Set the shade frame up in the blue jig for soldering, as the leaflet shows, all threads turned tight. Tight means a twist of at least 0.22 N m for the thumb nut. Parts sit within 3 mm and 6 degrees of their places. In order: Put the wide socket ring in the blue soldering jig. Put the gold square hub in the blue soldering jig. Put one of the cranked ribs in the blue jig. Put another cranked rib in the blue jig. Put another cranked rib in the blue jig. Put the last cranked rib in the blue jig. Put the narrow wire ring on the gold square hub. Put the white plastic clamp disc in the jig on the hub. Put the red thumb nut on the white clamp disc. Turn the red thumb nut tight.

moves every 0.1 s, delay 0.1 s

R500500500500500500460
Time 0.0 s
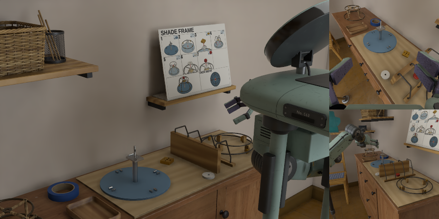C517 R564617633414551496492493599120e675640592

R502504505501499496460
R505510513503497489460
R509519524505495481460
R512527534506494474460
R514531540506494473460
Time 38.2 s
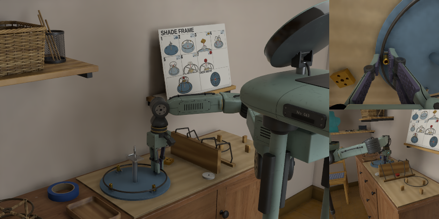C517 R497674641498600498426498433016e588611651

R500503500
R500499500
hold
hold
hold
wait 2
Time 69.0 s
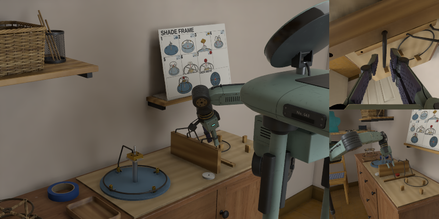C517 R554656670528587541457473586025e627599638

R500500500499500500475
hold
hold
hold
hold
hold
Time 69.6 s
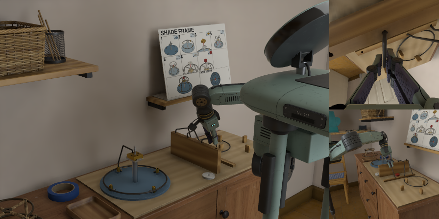C517 R554656670528587540457474586005e627599638

hold
hold
hold
hold
hold
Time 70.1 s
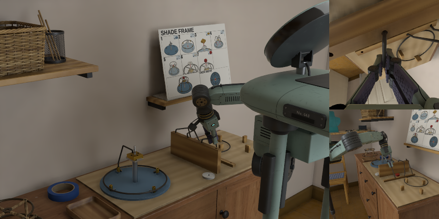C517 R554656670528587540457474586004e627599638

hold
R499500501499498499500e499496499
R499500502497496497500
R498500503495494496500
R498500504495494496500
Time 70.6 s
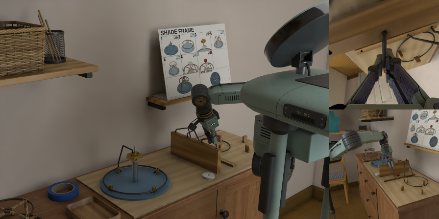C517 R554655671528588538453478585004e626598638

R498500503495494496500
R498500503495494496500
R498500503495494496500
R498500503495493496500
R498500503495493496500
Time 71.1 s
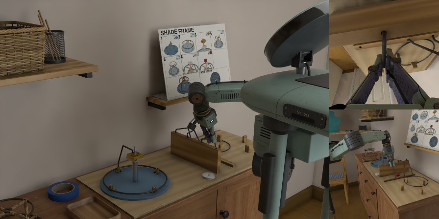C517 R552655672531589534441490580004e623598639

R498500503496494496500
R498500503496495496500
R499500503497496497500
hold
R500500500500499500500
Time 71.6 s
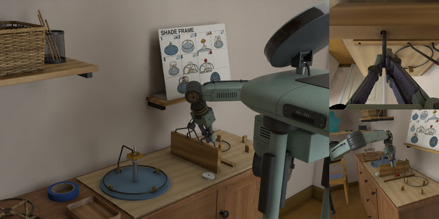C517 R552655674534589530434500575004e620599641

hold
hold
R499491500
R498481500500498500500e498490496
R494472499500490500500e500486493
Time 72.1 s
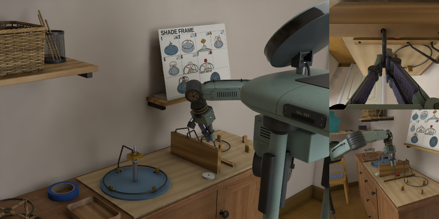C517 R551652674534589530433500574004e620598641

R488467497500481500500e502487493
R482462494500474500500e502489493
R476458491500468500500e501490494
R472461487500466500500e500493496
R468464484500465500500e497496499
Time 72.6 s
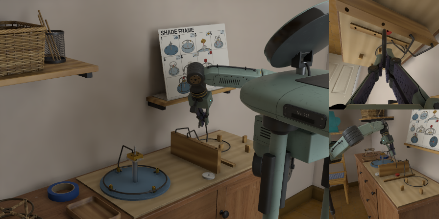C517 R542633670517589542408500538004e621592637

R465470480500464500500e494500503
R462475476500464500500e491503506
R460481473500465500500e487505508
R458485471500465500500e482506509
R456487468500464500500e479508511
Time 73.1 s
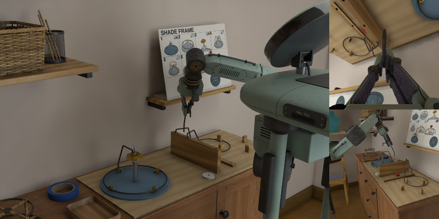C517 R522619657488589544404500472004e616592639

R457488468500465500500e476508511
R456488467499465501500e472509511
R456489467499465501500e469510511
R456490467500465501500e466510510
R457493467500465500500e464510508
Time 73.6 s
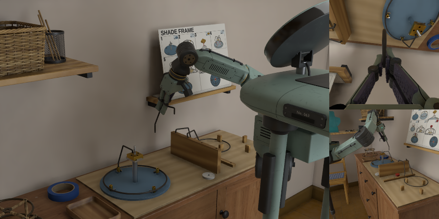C517 R498612639463589526442500419004e602596644

R458498468500464500500e462515508
R461505470500465501500e463518507
R462513470500465501500e463521506
R465521472500465501500e464525505
R468531474500465500500e465530504
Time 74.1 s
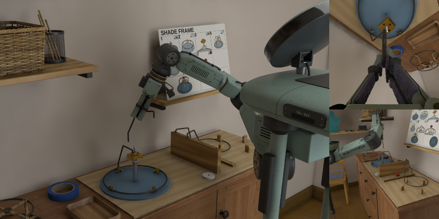C517 R477614622455589498505500400004e581603648

R470538476500467500500e465533502
R472541478500468501500e468534500
R476540480500471501500e471532498
R484539486500478500500e480527498
R493534494500486500500e492522500
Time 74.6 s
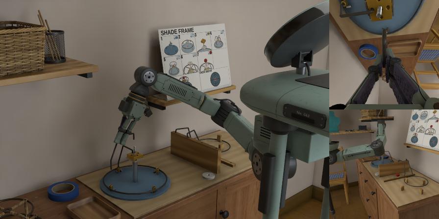C517 R462635610464589473560499420004e562621648

R499526500e501519502
R502517502e504510502
R502509502500500500500
R502504501
R501501501
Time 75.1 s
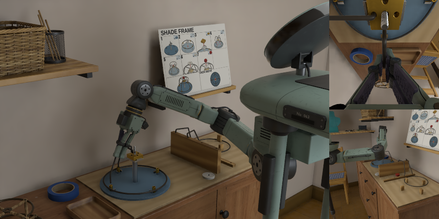C517 R461646610466589469567499425004e562629649

hold
hold
hold
R500493500
R499486499
R498484498501501501500
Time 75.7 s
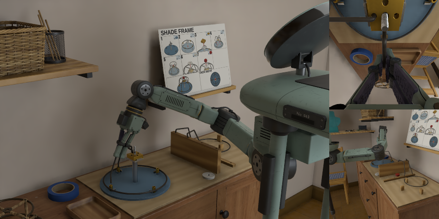C517 R462645610466589469567499425004e562629649

R496486497501502501500
R494491496500502501500
R494497496500502502500
R496500497
hold
